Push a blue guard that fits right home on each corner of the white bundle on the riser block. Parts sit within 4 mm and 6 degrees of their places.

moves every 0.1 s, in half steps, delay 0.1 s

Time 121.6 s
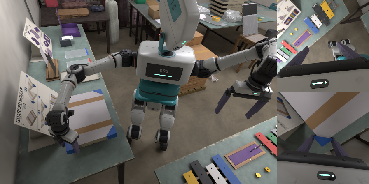C545 R425706344500600499592500461077e425639419 L618638357500600500401500516128e662584416

R507500518
hold
R502500504
R502500504502500500500
hold
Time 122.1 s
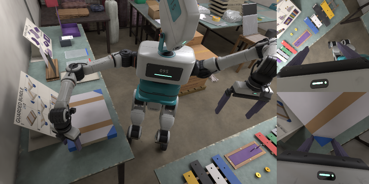C545 R426706347500600499592500461077e423639423 L618638356500600500401500516128e662584416

R502500504502500500512
hold
hold
hold
R500496500
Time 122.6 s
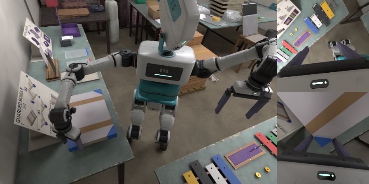C545 R427706347500600500592500461089e423639423 L618638357500600500401500516128e662584416

R498478498
R500456498
R504436504
R511424509
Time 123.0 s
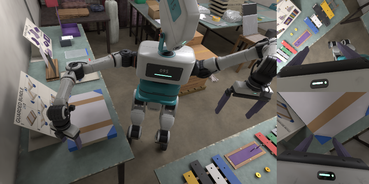C545 R427700347500600500592500461089e423638423 L618638357500600500401500516128e662584416

R523424520
R532434530e491474521
R521462521
R507490508
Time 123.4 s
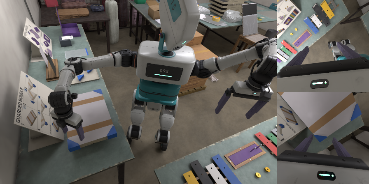C545 R432684352499600499592500461089e422632425 L618638357500600500401500516128e662584416

hold
hold
hold
hold
